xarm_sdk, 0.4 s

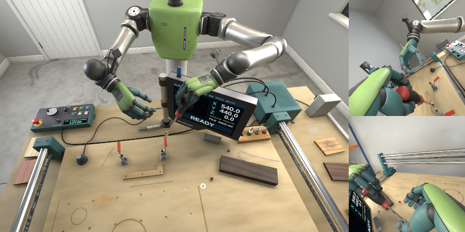R 652 2 387, -29 69 -66, 91 42 4, 41, tips 15 19 125, 21 75 125, 4 74 126, -12 75 122, -27 76 110. L 627 127 397, 22 -35 -91, -42 81 -41, 23, tips 15 -26 124, 23 -64 125, 7 -64 125, -10 -43 56, -22 -42 51. Camera 1066 165 884, -60 -10 -79, -16 99 -1
right.set_servo_cartesian([652.3, 1.6, 387.3, 176.3, -48.6, 117.5])
right.set_gripper_position(359)
right.move_thumb(15.0, 18.9, 124.6)
right.move_index(20.9, 74.7, 125.2)
right.move_middle(3.8, 74.4, 125.5)
right.move_ring(-12.4, 75.0, 121.9)
right.move_little(-27.2, 76.4, 109.6)
left.set_servo_cartesian([626.5, 127.1, 396.7, -155.7, 1.8, -151.5])
left.set_gripper_position(203)
left.move_thumb(14.8, -26.1, 123.8)
left.move_index(23.4, -63.7, 125.1)
left.move_middle(6.7, -64.4, 124.9)
left.move_ring(-10.3, -43.1, 55.9)
left.move_little(-22.2, -42.1, 50.6)

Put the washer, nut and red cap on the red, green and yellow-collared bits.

right.set_servo_cartesian([652.3, 1.7, 387.4, 176.3, -48.6, 117.4])
right.move_thumb(15.1, 19.0, 124.6)
right.move_index(20.8, 74.8, 125.2)
right.move_middle(3.8, 74.9, 125.4)
right.move_ring(-12.4, 75.1, 121.8)
right.move_little(-27.1, 76.6, 109.6)
left.set_servo_cartesian([659.5, 174.7, 385.6, -154.1, -4.3, -146.4])
left.set_gripper_position(75)
left.move_thumb(17.1, -48.1, 117.3)
left.move_index(21.7, -52.4, 121.4)
left.move_middle(6.0, -52.8, 119.6)
left.move_ring(-10.7, -42.6, 55.7)
left.move_little(-21.8, -42.1, 50.5)
